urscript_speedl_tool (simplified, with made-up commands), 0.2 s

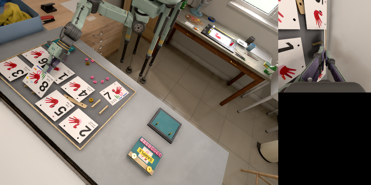R -341 652 507, -46 62 -64, -36 -79 -50, 2. Base. Camera 1554, 21 80 55, 97 -26 0

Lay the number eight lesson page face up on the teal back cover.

speedl(in_tool([0.209, -0.048, -0.084, -0.05, 0.01, 0.00]), a=5)
rq_move(255)
set_base([0.000, 0.000, 0.00])
